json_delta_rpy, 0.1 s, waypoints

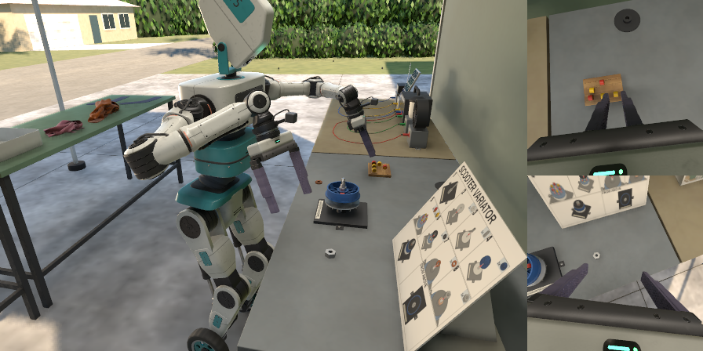R 449 -353 190, 41 -11 -91, -27 -96 0, 126. L 523 322 99, 41 9 -91, 21 -98 0, 28. Base. Camera 781 -1136 625, -43 81 -40, 89 45 -3

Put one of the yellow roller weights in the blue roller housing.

{"right": {"position": {"x": -0.3, "y": 0.2, "z": -0.2}, "rotation": {"roll": -0.2, "pitch": 0.2, "yaw": 0.4}}, "left": {"position": {"x": 0.3, "y": 0.8, "z": -13.7}, "rotation": {"roll": 0.9, "pitch": 0.5, "yaw": -1.5}}}
